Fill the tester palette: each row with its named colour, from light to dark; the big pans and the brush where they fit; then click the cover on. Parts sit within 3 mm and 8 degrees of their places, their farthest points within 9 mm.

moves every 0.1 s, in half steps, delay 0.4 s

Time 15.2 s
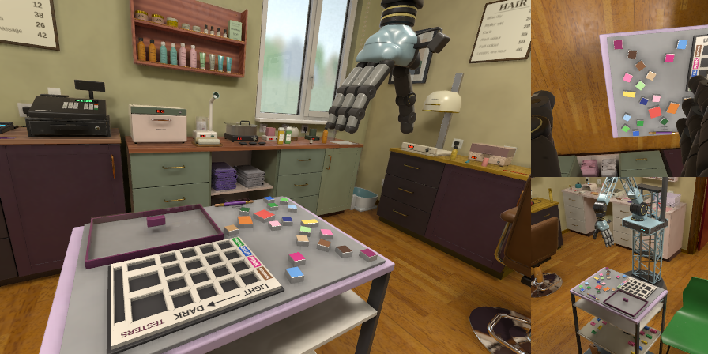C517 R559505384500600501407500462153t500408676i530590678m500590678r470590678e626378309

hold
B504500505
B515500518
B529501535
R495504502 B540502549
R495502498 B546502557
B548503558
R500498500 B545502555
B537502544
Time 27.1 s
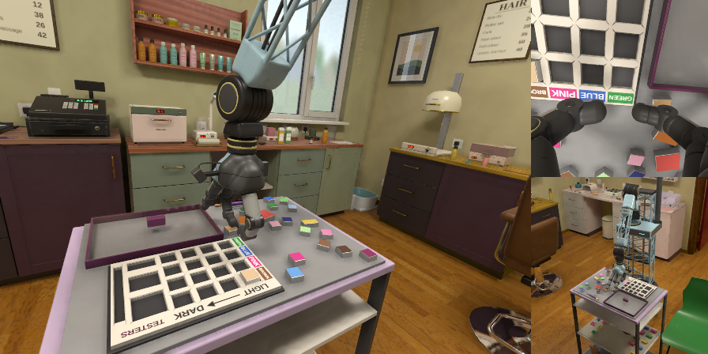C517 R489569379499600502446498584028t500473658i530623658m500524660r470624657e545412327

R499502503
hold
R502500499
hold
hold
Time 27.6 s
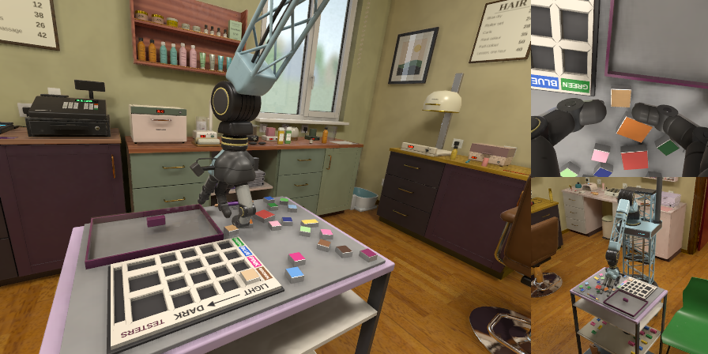C517 R485571391500600500443501582028t500473658i530623658m500524660r470624657e544420336

R498514501
R496528502
R497530503
R499520503
R500512500i500502498
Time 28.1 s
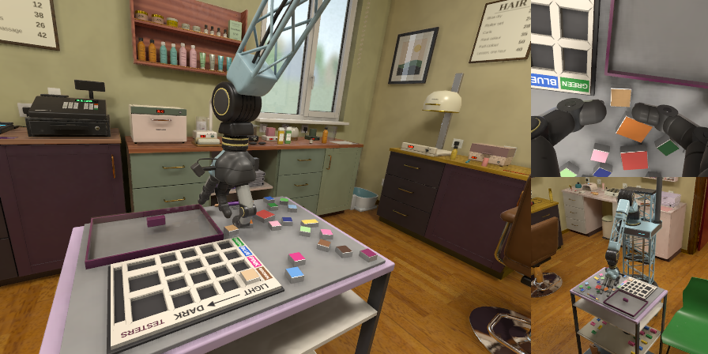C517 R485571391500600500443500582028t500473658i530623658m500524660r470624657e544420336

Ri500502498
hold
R502504499
Ri500501499
R502504499i500501499
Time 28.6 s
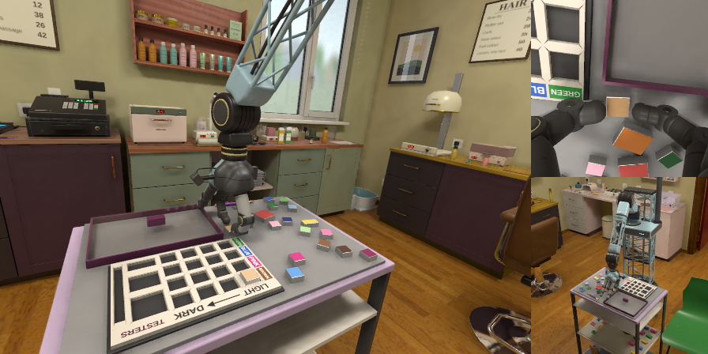C517 R484576392499600501443499582028t500473658i530626656m500524660r470624657e542423337

R504506498497500499500i500501499
hold
Ri500499500
hold
Ri500498501
Rt500502500i500496504m500498500
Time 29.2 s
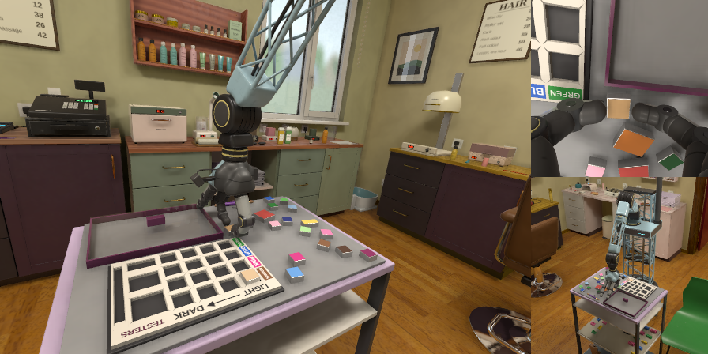C517 R484577392499600501443499582028t500473658i530629653m500524660r470624657e542423337

Rt500505500i500497503m500495500
Ri500498502
Rt500504500m500495500
Rt500499499m500499499
Rt500501499i500497503m500496498r500497503
R502502499t500502498i500492507m500495497r500494505
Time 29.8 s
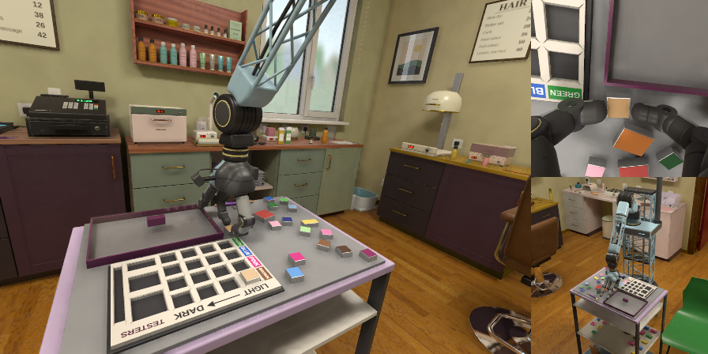C517 R484577392498600501443498582025t500475658i530626655m500522660r470624657e543423338

R501490497i500489509r500493506
R501474493i500491508m500495498r500492506
R504464470i500493506r500492506
R504460444501502497500t500503499i500492506r500492506
R506470419502504499500i500493505r500492505
